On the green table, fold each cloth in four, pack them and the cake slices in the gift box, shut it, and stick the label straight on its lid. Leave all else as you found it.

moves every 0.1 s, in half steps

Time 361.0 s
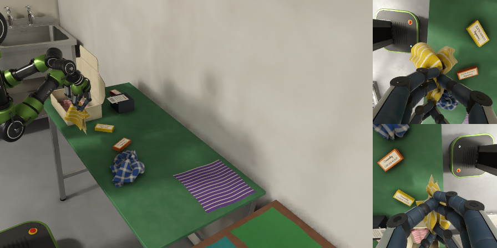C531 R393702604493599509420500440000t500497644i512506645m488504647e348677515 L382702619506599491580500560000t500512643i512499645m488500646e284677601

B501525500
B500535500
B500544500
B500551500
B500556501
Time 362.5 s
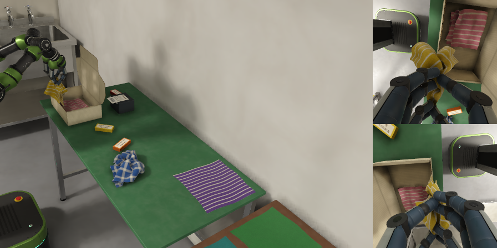C531 R345702669493599508420500439000t500497644i512506645m488504647e301677578 L333702684507599491580500560000t500512643i512499645m488500646e237677664

B500515500
hold
hold
B500500500
hold
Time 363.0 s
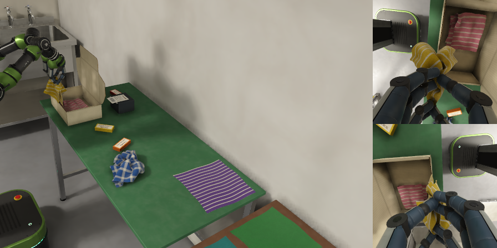C531 R344702669493599509420500439000t500497644i512506645m488504647e299677581 L333702685506599491580500560000t500512643i512499645m488500646e235677667

hold
hold
hold
hold
hold
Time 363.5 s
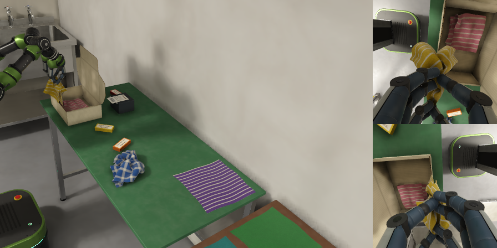C531 R344702670493599509420500439000t500497644i512506645m488504647e299677581 L332702685506599491580500560000t500512643i512499645m488500646e235677667

hold
hold
hold
R493500493499500501500 L493500493499500501500
R487502485497500503500 L487502485497500503500
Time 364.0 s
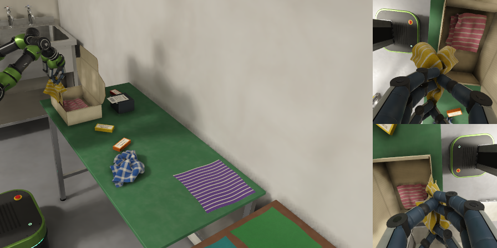C531 R343702670493599508420499439000t500497644i512506645m488504647e299677581 L332702685506599491580501560000t500512643i512499645m488500646e235677667

R480506472497500506500 L479506474497500506500
R472510463494500508500 L473508465494500508500
R468514459492502510500 L469512460492500510500
R468518459491502511500 L468516459491500511500
R469522463492502512500 L466522463491502511500
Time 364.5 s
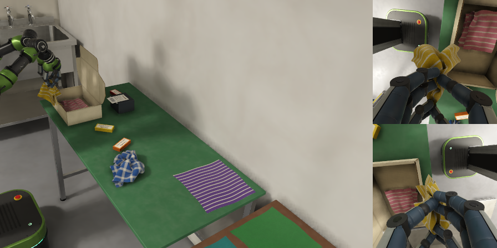C531 R338705663487599505420493440000t500497644i512506645m488504647e297677576 L327705678501599487580508560000t500512643i512499645m488500646e232677667

R469528466492500512500 L467526467491502511500
R469532472492500510500 L469532472492500510500
R470538476494500508500 L470538476492500510500
R473542479494500508500 L473542479494500508500
R475546482495500507500 L477544483495500507500
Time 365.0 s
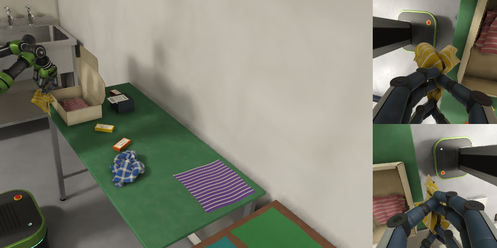C531 R332713657479598499421483441000t500497644i512506645m488504647e294677571 L320713672493598481579517559000t500512643i512499645m488500646e227677666

R482548486495500507500 L484548488497500506500
R489550491 L489550494497500506500
R499550499497500503500 L496552498
R503552503 L504552504
R511550509 L511550509
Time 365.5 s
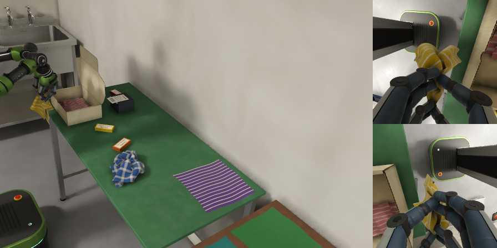C531 R330724656477597497422479442000t500497644i512506645m488504647e294677570 L319724671490597479578521559000t500512643i512499645m488500646e226677666

R518546514 L518546514
R525538518501500501500 L525538518500500500500
R532532523500500503500 L530530524499500501500
R537524526 L536522527497500503500
R540516529497500503500 L538518530
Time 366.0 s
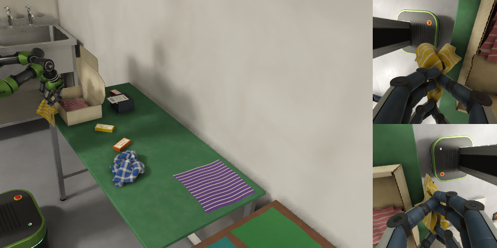C531 R337731661475597496422478442000t500497644i512506645m488504647e296677575 L325731676488597478578523558000t500512643i512499645m488500646e231677667

R541512530 L541514530499500501500
R541512530 L541512530499500501500
R541512530499500501500 L541510530
R541510530 L541510533
R541510530 L541510533
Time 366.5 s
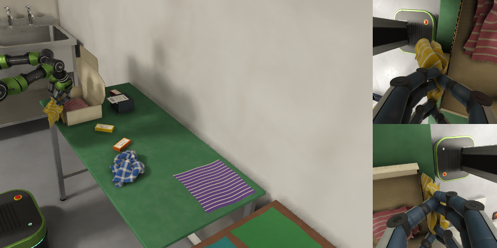C531 R345734667474596495422476442000t500497644i512506645m488504647e302677585 L333734682487596477578524558000t500512643i512499645m488500646e242677669

R541510530 L540510532
R541510530 L541510530
R541512530 L541512530
R540516529 L540516529
R538520527 L537520529
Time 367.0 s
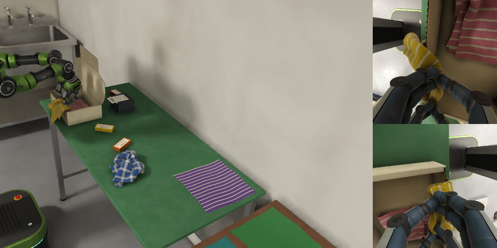C531 R355737674473596495422475442000t500497644i512506645m488504647e308676594 L343737689487596477578524558000t500512643i512499645m488500646e252675671

R537524526 L537524529
R534526526 L534526528
R534528526501500499500 L534528526
R534530526503500497500 L534528526503500497500
R533532524505500493500 L531530525505500493500
